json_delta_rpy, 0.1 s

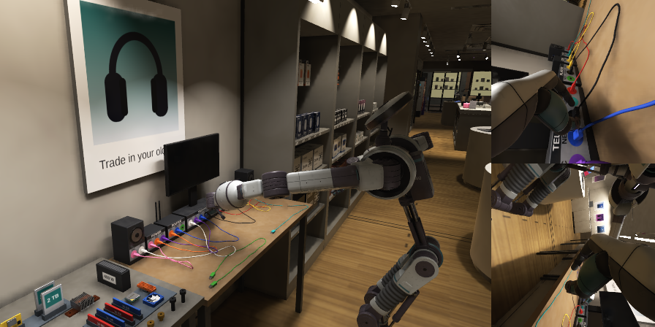R 417 -342 137, 61 44 -66, -50 86 12, 16, tips 21 33 153, 23 84 155, 9 54 92. L 1004 221 60, 68 -12 -72, -4 98 -19, 16, tips 20 -34 153, 23 -85 155, 9 -55 88. Base. Camera -138 1760 835, 49 -84 -24, -86 -50 1

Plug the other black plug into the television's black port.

{"right": {"grip": 0.14}, "left": {"grip": 0.16}}
